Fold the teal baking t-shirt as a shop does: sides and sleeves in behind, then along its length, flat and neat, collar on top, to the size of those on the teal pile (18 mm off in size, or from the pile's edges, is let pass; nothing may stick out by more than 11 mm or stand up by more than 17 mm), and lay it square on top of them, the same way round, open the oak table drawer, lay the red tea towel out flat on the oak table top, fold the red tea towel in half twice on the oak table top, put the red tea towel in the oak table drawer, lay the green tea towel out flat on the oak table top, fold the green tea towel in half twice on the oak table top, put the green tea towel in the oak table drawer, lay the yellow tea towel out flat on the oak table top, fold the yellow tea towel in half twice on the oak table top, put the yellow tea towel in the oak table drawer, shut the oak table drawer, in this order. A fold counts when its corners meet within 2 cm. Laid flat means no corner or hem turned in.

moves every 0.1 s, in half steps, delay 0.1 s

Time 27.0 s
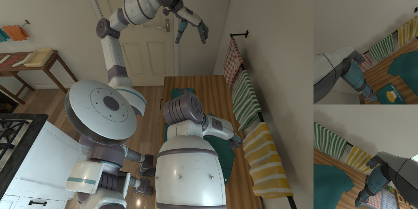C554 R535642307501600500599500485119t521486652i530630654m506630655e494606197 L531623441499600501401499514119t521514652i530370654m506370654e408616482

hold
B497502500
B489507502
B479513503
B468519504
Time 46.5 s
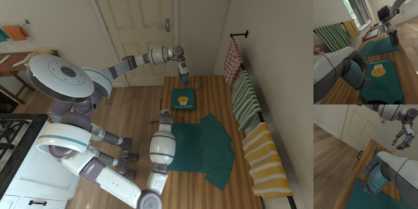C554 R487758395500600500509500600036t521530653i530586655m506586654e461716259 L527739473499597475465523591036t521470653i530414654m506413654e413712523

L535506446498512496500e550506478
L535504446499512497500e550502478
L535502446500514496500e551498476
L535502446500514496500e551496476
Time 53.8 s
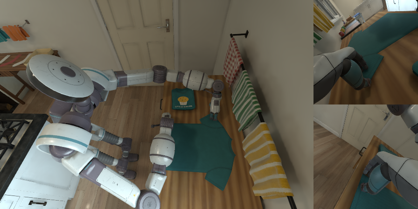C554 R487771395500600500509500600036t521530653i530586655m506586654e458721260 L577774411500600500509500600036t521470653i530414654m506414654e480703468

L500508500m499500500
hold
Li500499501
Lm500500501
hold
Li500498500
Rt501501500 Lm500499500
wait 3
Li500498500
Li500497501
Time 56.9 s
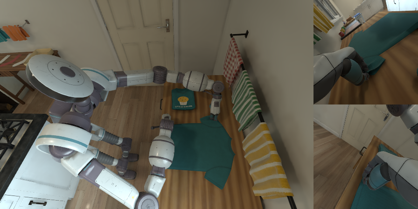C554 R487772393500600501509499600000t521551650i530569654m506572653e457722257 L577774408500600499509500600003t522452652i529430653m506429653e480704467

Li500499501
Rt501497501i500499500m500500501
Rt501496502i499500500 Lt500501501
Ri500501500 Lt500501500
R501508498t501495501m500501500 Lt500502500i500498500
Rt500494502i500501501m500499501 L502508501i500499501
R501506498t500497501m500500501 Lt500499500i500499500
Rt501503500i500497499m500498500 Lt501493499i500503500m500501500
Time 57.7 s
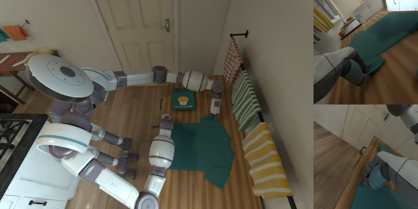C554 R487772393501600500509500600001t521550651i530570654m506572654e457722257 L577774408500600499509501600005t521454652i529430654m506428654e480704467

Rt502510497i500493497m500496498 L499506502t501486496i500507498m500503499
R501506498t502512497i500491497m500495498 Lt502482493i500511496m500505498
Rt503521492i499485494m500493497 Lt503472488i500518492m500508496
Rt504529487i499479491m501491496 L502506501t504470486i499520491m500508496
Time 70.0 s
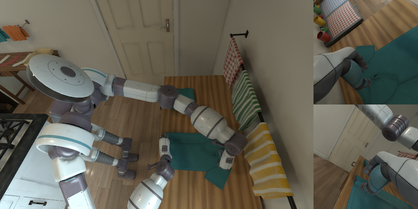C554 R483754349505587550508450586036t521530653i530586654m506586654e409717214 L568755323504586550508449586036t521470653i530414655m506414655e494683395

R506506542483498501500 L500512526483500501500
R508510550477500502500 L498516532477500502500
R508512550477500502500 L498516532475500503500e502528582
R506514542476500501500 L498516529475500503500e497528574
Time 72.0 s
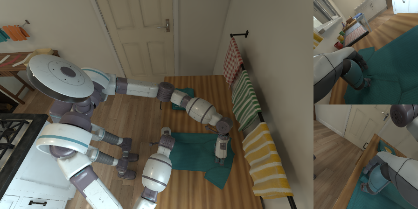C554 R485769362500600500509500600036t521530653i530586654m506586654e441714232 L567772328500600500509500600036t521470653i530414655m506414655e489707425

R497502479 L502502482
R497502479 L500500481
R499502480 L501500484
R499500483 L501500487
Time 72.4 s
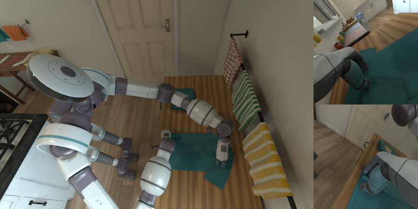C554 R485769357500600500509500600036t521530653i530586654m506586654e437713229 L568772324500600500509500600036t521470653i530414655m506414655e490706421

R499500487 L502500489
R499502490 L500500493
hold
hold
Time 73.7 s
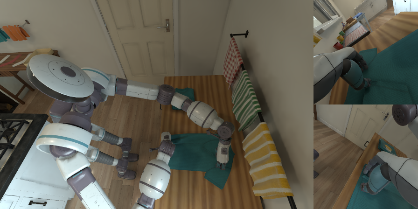C554 R484770354500600500509500600036t521530653i530586654m506586654e435712227 L568773322500600500509500600036t521470653i530414655m506414655e490706418

L500504500
R500504500
L500504500
Ri500500501
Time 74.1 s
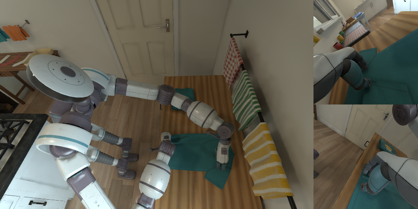C554 R484771354500600500509500600035t521530653i530586655m506586654e435713227 L568773322500600500509500600036t521470653i530414655m506414655e490706418

hold
Rm499501501
hold
L502502501t501500500
R501500498i500501500m500501501 L502496501
R500498496 L499488502
R500496493 L499478502
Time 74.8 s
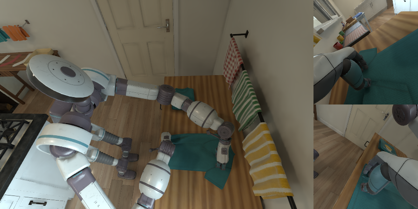C554 R484770353500600500509500600036t521530653i530586655m505587655e435712227 L568772322500600500509500600036t522470653i530414655m506414655e490706419

R498496492i500500499 L501468503
R499498487 L500464504
R499500483m501500499 L497464505
R500502478 L496464509
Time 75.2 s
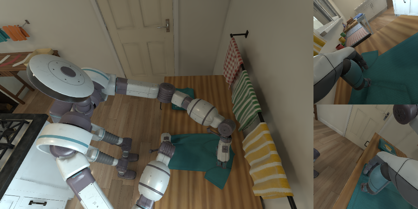C554 R484770351500600500508500600036t521530653i530586654m505587655e434712225 L568766323501600500509500600036t522470653i530414655m506414655e491704421

R500500474m500499499 L493462515
R500496471 L491462521
R502488468 L488460526e503482540
R505476458 L482460536
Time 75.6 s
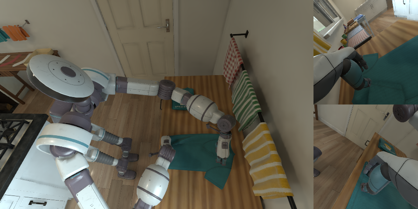C554 R484769345500600500509500600036t521530653i530586654m506586654e430710222 L566758326501600500508500600036t522470653i530414655m506414655e491702426

R509464453 L475460543
R512456448 L469464549
R515454448 L465468547
R517460444 L461476539
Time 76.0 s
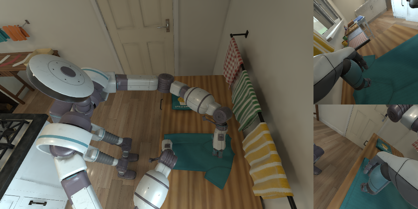C554 R486761335500600500508500600036t521530653i530586654m506586654e425704216 L561749336501600500508500600036t522470653i530414655m506414655e490700440

R522468443e481466478 L458484528
R526476441 L459490519
R531480434 L459494516
R538480429 L455496514e490500538
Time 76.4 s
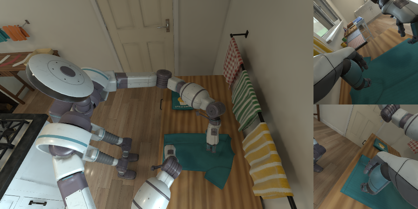C554 R491754322500600500508500600036t521530653i530586654m506586654e420697211 L552746341501600500508500600036t522470653i530414655m506414655e487700451

R545480427 L454496513t499500500
R549482424 L451496514
R554484423 L449496512
R557486427e506484499 L449498512
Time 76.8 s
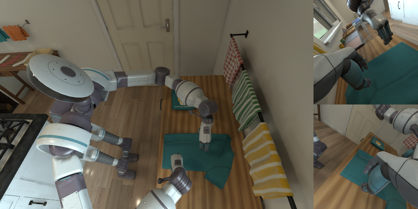C554 R502749304500600500508500600036t521530653i530586654m506586654e416693208 L540744345501600500508500600036t521470653i530414655m506414655e483701462

R560488432e513484501 L447500511
R563488439 L447498511
R562492447 L447498511
R562492459 L449498510e486498529
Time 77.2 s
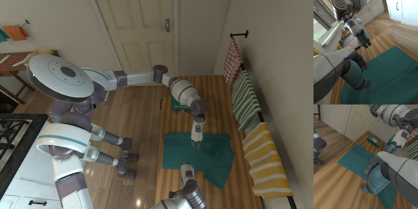C554 R515747290500600501508499600036t521530653i530586654m506586654e420692209 L528744347501600500508500600036t521470653i530414655m506414655e480702469

R560496470 L450502508e485500526
R559500483 L450502504e487500525
R557504489 L451504499
R558508492 L450508492
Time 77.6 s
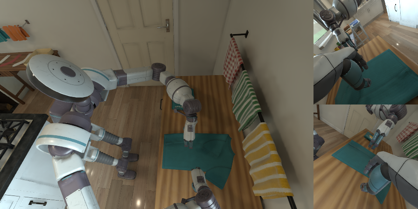C554 R526746286499600501508499600036t521530653i530586654m506586654e426692213 L519744348501600500508500600036t521470653i530414655m506414655e477702473

R558510492i500499500 L449514484i500501500
R556514494 L447518475
R555518495 L445522467
R557520496e542502534 L445524460
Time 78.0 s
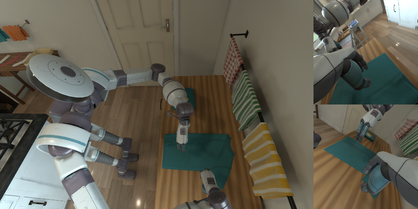C554 R538749284499600500508500600035t521530653i530586654m506586654e435695219 L507747344500600500509500600036t521470653i530414655m506414655e476704475

R557522496e544500535 L445526453
R558526499 L443530449
R555532500i500502500 L443536444t500499500m500501499
R557532501t500504499i500499500m500499500 L444534440
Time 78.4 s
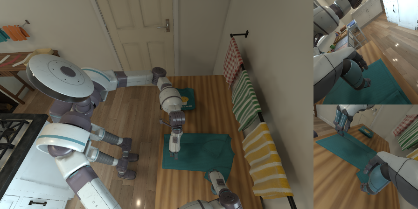C554 R551754283499600501508500600035t521530653i530585654m506586654e445696228 L495753333500600500509500600036t521470653i530415655m506414655e476710469

R556532502t500501500i500501500m500500501 L445536438m500501500
R549532505t500501500m501500500 L449534443e506526454
R540528504t500498500i500500501m501500500 L457528453
R528522504t500499500m500499499 L469520463
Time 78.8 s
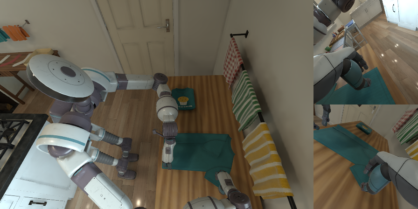C554 R562761284499600501508499600034t521531653i530586654m506586655e455699238 L483761321500600500509500600034t521469653i530415655m506415655e478716459

R519512503i500499500m499500500 L479514477
L490506489
R502502501498502499500
hold
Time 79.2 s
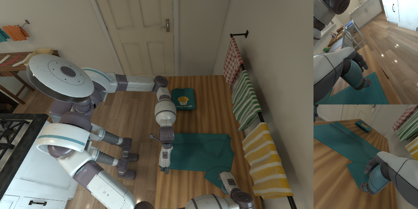C554 R565763284499600500509500600035t521530653i530585654m505586654e459699244 L480763316500600500509500600034t521469653i530415655m506415655e478719454

hold
R501504498 L500504500
R502508501 L500510500
R501514503 L499518502
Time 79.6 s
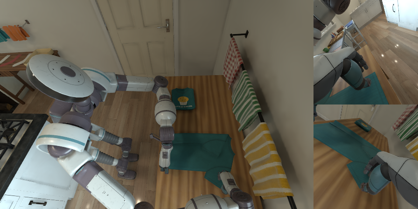C554 R565764284499600500509500600035t521530653i530585654m505586654e459699243 L480764316500600499509501600034t521469653i530415655m506415655e478719454

R501518503 L499520502502500501500
R502520501 L497522501
R502520501e502502504 L498522499
R501518503 L498522499
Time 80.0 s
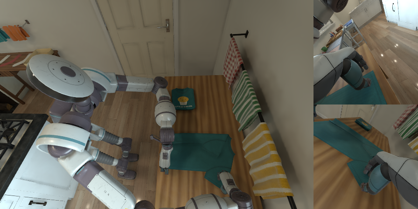C554 R566768285499600500509500600035t521530653i530585654m505586654e459701245 L479768317499600500509500600034t521469653i530415655m506415655e477721454

R501514503501498498500 L499520502
R499512502 L499514502
R500508500 L500510500
R500504500 L500504500
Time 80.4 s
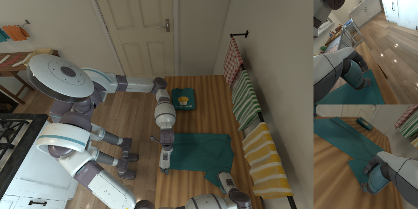C554 R566771285500600500508500600035t521530653i530585654m505586654e459702246 L479772317499600500509500600034t521469653i530415655m506415655e476723454

hold
Rm501500500
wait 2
R500504500 L500502500
L500504500
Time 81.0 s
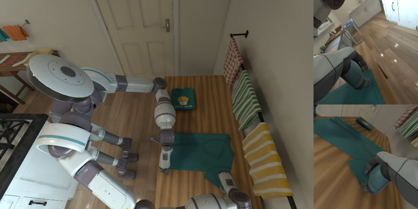C554 R566771285500600500508500600034t521530653i530585654m506586654e459702246 L479772317500600500509500600034t521469653i530415655m506415655e475723454

R500506500i500500501 L500506500
L501506498
L501506498
L500506500
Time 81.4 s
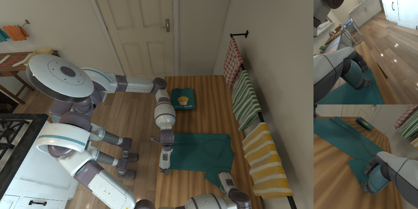C554 R566771285500600501508499600034t521530653i530585655m506585654e459702246 L479773317500600500509500600035t521470653i530415655m506415655e475724454

Rm499500501
hold
Ri500502500
hold
Lt501500501
hold
Ri501502500
Rm500501500
Rt500501500i500499500m500499500 Lt501499500i500502500m500502500
R502506501t501503500i500498500m500498500 L501506503t501496499m500501500
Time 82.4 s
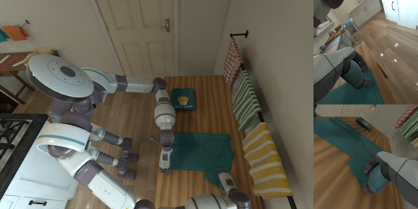C554 R566771285500600501508499600034t521531653i530585654m505585655e459702246 L479773317500600501509499600034t521469654i530415655m506415655e475724454

R502506504t501512498i499492499m500495499 L501506506t501491498i500504499m500503499
R501506506t502524494i499485496m501491497 L503506507t500498500i500502500m500502500
R501506506t503532489i499478493m501488496 L503504507t501493499i500504499m500503499
R501506506t503525491i500482494m501490497 L501504506t502482495i500512497m500506498
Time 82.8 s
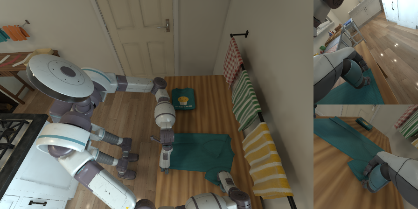C554 R566771287500600500508500600008t522547650i529574652m506578652e459702246 L479773318500600501509500600025t522464653i530418654m506418654e475724455

R501502506t502514495m500493499 L500506507t503470489i499521493m501511496
R500504507t501512496i500490497 L500504507t503472489i499519494m501511497
R502504508t501511496 L502502508i500513496m500508498
R502506508t500508498i500491498m500499501 L502504508t502483493i500514495m500505499
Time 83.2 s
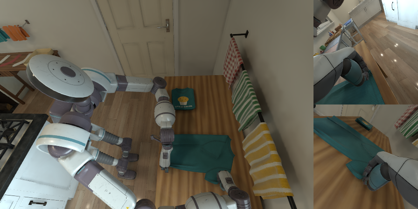C554 R566772288500600500508500600000t523553649i530572652m506569651e460703246 L479774319500600500509500600000t523445647i529429652m507428651e474724457

R500506507t501510497i500489498m500498501 L501506506i500515495m500505499
Rt501514495i500487496m500496499 L501504503t502487495i499514495m500505499
Rt501514495i499488496m500496499 L501506503t502489496
Rt501510497i499491497m500498500 Lt502491497i500513495m500504499
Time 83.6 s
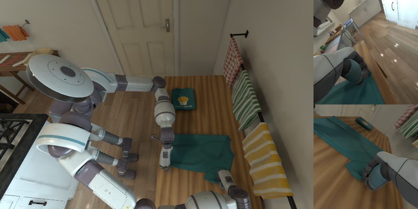C554 R566771289500600500509500600000t523552650i530570653m506567651e460703247 L479774320500600500509500600000t522441647i529430652m506431651e474724458

Rt501512496i499490497 Lt503489496i500515495m500505499
R502506501t502520492i500485494m500496498 Lt503486494i500517493m500506498
Rt503523490i500482493m500494498 Lt503484493i499518493m501506498
Rt503525488i500481492m500493497 Lt504482492i499519492m501507497
Rt503526488i499480492 L502506501
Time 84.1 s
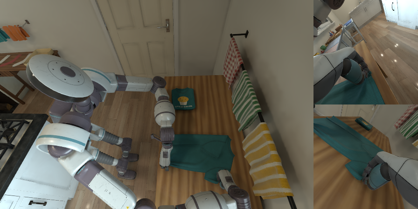C554 R566771289500600500508500600000t522552650i531569653m506565652e460703247 L479774320499600500509500600000t522441647i530431653m506432652e474724458

Li499520492
Rm501494497 Lt504482491m500508496
Rt503527487i498480491m501493497 Lt504481491m500508497
Li498520491
Li498521491m501508497
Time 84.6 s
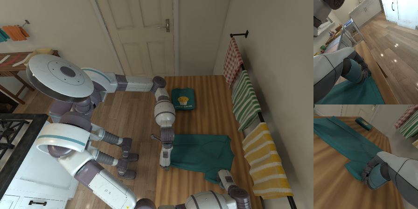C554 R566771289500600500508500600000t523552650i533567653m506564652e460703247 L479773320499600500509500600000t521441648i530431654m506433652e474724458

Lt504480491
Ri495481492
Lm500508496
Lt504479490i500522490m500509496
R502504501t505528488i500479491m501493497 L502504501
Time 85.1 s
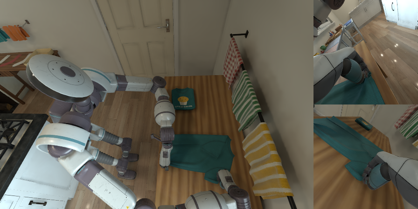C554 R566771289500600500508500600000t520552650i528568654m506564652e460703247 L479773320499600500509500600000t521441649i529431654m506434653e474724458

R503498502 L502500501
R504490505t506528487 L503494502i501523490
R503482507t506529487i502478490m500491496 L502486504
R500478507 L500480504t505478489
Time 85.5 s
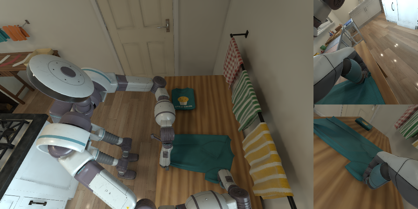C554 R566770289500600500508500600000t520552651i527568654m506565653e460703247 L480773321499600500509500600000t520441649i527430654m505434653e474723458

R500476507 L498478503
R501478506500502500500t504529486m501491496 L501482503
R501482506i498477490 L502486504
R501488503 L501488503
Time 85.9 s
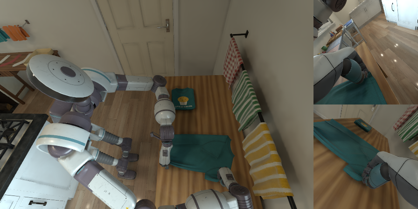C554 R566765291500600500509500600000t522553651i531568654m505564653e460701246 L479768321500600500509500600000t520441649i525430654m505434653e475721459

R501490503t504530486 L500490500
Rm501491496 L500496500
hold
hold
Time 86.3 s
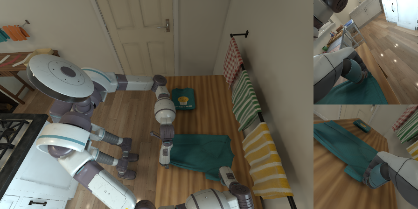C554 R566763291500600500509500600000t520552651i525568655m506563653e460700245 L480766322500600500509500600000t519441649i525430654m505434653e475721459

Ri503476489 L500500500501500498500
hold
Ri501475489
Rt502530485
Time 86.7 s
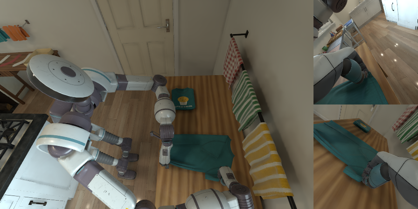C554 R566763291500600500509500600000t524553652i534567655m506562653e460700245 L480766322500600501509499600000t519441649i525430654m505434653e475720459

hold
Rm501492496
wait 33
R501492503497500501500 L501498503497500501500
R502482508 L501496506494502501500
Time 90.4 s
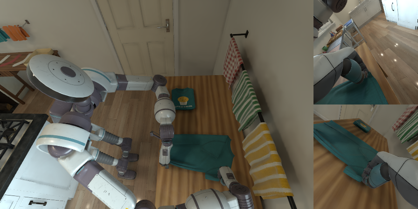C554 R566763291500600500509500600000t522553651i531568655m506562653e460700245 L480766322500600500509500600000t519441649i525430654m505434653e475721459

R502472516496500500500 L501492510493502500500
R500470519494498501500 L500490512492500502500
R500468522494498501500e511476502 L500490512492500502500
R503468525494500501500 L502492511490500501500
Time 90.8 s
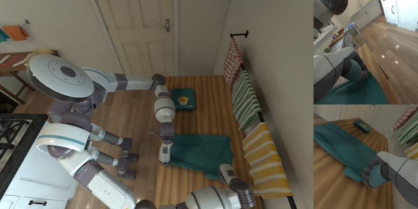C554 R567758294500600497509503600000t523553651i531568655m506562653e461698245 L480765323500600496509504599000t519441649i525430654m505434653e474721463

R503470525494500501500 L502492511490500501500
R502474527494500501500 L501494513490500501500
R502476530493500500500 L500496514490500501500
R501478532493500500500 L501496513489500502500
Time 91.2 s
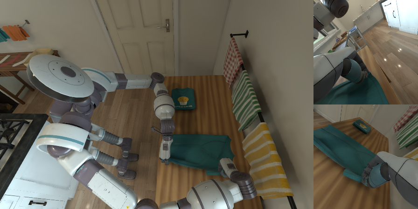C554 R567752299499600493509508599000t523553651i531568655m506562653e463693247 L480763326499599489509511599000t519441649i525430654m505434653e470722468

R503480535492500502500 L503496514489500502500
R504478538492500502500 L502498516489500502500
R503480543490500501500 L500500514489500502500
R502482544490500501500 L502498516488500500500
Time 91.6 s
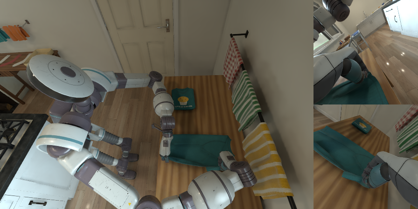C554 R568747308498599486509515599000t523553651i531568655m506562653e467690251 L480762329498598480509521597000t519441649i525430654m505434653e465723475

R505482548490500501500e520478527 L502498516488500500500e482498529
R505484548490500501500e522476528 L501498517489500502500
R505488548490500501500 L502498516489500502500
R503494547490498501500 L502502516487500501500
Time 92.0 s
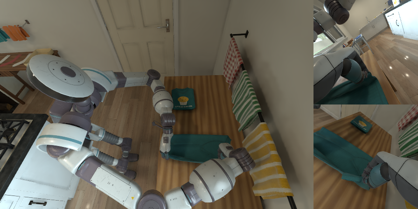C554 R569743318498598478509522597000t523553651i531568655m506562653e472686258 L481762332497596471509529595000t519441649i525430654m505434653e461723481

R504496545490498501500 L500502514487500501500
R504500545490500501500 L499502516489500502500
R504504545490500501500 L501502517490500501500
R502508544488500500500 L502504516488500500500
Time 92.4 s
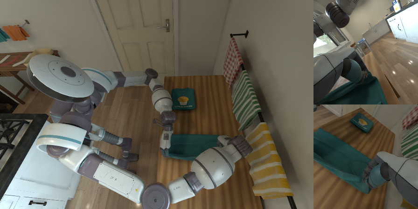C554 R569743326497596472508528596000t523554651i531568655m506562653e475684264 L481762334496593464508536593000t519441649i525430654m505434653e457724485

R504514545488500500500 L504506517487502501500
R504516545488500500500e518492545 L503506518489500502500
R504520545488500500500e518490545 L501508517489500502500
R502518544490500501500 L502508516487500501500
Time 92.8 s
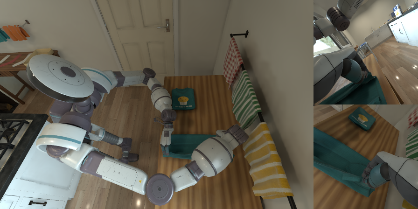C554 R570745335497593464508537593000t523553651i531568655m506562653e479684273 L481762338495590456508544589000t519441649i525430654m505434653e451726490

R502522542489500502500 L502510516488500500500
R504520538488500500500 L502506516490500501500
R504522538488500500500 L500508514489500502500
R503524535486500500500 L500508514487500501500e472516510
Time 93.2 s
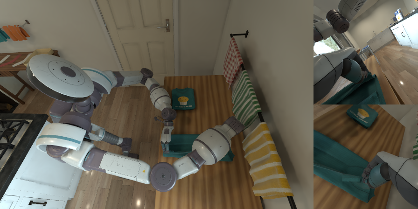C554 R571749344496590456508544589000t523553651i531568655m506562653e483683283 L481764341495586449508551585000t519441649i525430654m505434653e445729493

R502526534486500500500 L500512514487500501500e470518509
R502526534486500500500 L503512514487500501500e470520507
R501530532486500500500 L501514513487500501500
R503532533486498500500 L501514513487500501500
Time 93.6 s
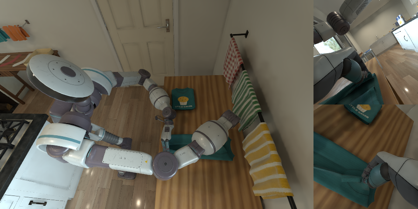C554 R571755351495585447508553584000t523553651i531568655m506562653e485684295 L482766343494581441507559580000t519441649i525430654m505434653e439733495

R502536530486498500500 L501516513487500501500
R503536528486500500500 L501514513487500501500
R502534523486500500500 L501514513490500501500
R500532522488500500500 L501512510490500501500
